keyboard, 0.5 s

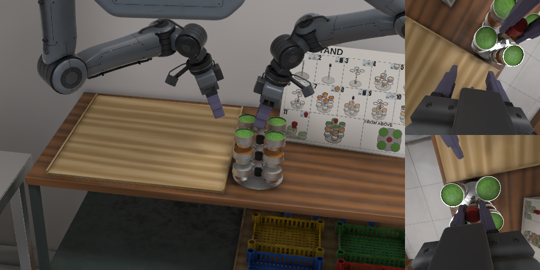R 169 874 1570, -26 97 5, 16 -1 99, 30. L 51 862 1619, 33 94 6, 18 0 -98, 63. Base. Camera 1057, 1 51 86, 100 -2 0

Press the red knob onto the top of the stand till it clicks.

R> z40
